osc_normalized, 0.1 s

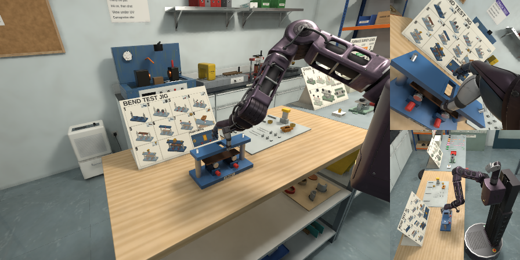R 494 40 133, 19 -5 -98, 94 -27 19, 65, tips 12 0 104, 20 78 105, 5 78 105, -8 34 50, -18 34 45. Base. Camera 115 511 472, 67 -61 -43, -69 -72 -6

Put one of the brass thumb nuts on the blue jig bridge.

[0.044, -0.078, 0.045, 0.002, 0.010, -0.007, -0.04, -0.001, 0.014, 0.000, 0.000, -0.013, 0.000, 0.000, -0.015, 0.000, 0.000, 0.000, 0.000, 0.000, 0.000, 0.000, 0.000, 0.000, 0.000]
